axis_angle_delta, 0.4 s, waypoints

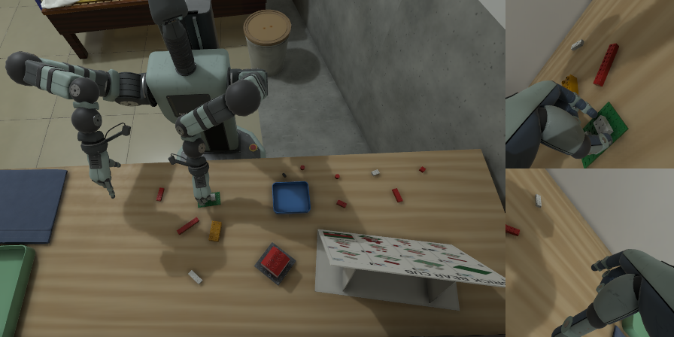R 416 -202 194, 0 0 -100, 100 0 0, 61, tips 13 -11 103, 13 89 104, 5 37 62, -9 33 55. L 417 29 23, 4 0 -100, -99 -14 -4, 16, tips 12 -19 104, 13 -57 105, 5 -37 55, -8 -35 50. Base. Camera 786 239 1037, -42 -3 -91, 2 100 -4

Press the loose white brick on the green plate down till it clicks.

right position: 0.0 0.1 0.0; gripper: 6.1; thumb: 0.0 0.0 0.0; index: 0.1 0.0 0.0; middle: 0.0 0.0 0.0; ring: 0.0 0.0 0.0
left position: 2.4 0.6 0.5; rotation: -0.66 0.75 0.01 6.2; gripper: 2.1; thumb: 0.1 0.3 0.0; index: 0.0 -0.5 0.0; middle: 0.0 0.0 0.6; ring: 0.0 0.1 0.5
base: 0.0 0.0 0.0
